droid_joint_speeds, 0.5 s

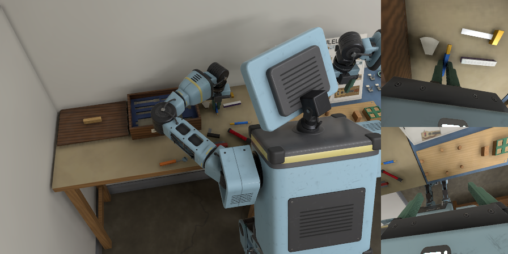R joints -3 136 82 119 -41 98 -104, 322 -174 272, 0 0 -100, 0 -100 0, 110. L joints 125 43 -89 100 -88 93 -125, 533 216 27, 0 0 -100, -3 -100 0, 10. Torso joints 333. Base. Camera -473 448 1183, 62 -7 -79, -14 -99 -3

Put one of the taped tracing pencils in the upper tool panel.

[0.00, 0.00, 0.00, 0.00, 0.00, 0.00, 0.00, 0.00, 0.23, 0.11, 0.13, -0.17, 0.18, 0.29, 0.58, 0.93, 0.000, 0.000, 0.000, 0.000]
